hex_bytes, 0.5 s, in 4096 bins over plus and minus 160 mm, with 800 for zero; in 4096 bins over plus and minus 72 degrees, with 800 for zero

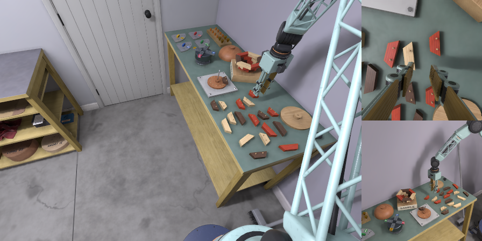R 472 687 767, -1 100 2, 93 0 36, 40. Base. Camera 795, 0 79 62, 100 0 0

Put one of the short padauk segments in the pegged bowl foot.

3309E49DB8017F9723C54800800800
